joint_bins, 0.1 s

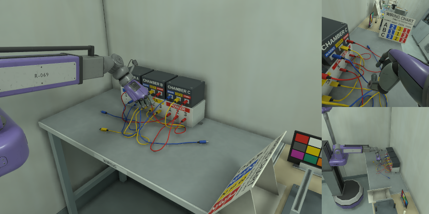R joints -15 78 94 -39 -72 126, 682 48 905, 39 7 -92, -3 -100 -9, 9, tips 17 28 104, 18 68 105, 6 36 87, -9 31 78, -18 32 70. Torso joints 714. Base. Camera 7 -732 1423, 62 64 -46, 71 -70 -2

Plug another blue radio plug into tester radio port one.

136 126 133 127 132 124 24 128 128 128 128 128 128 128 128 128 128 128 128 128 128 128 128 128 128 128
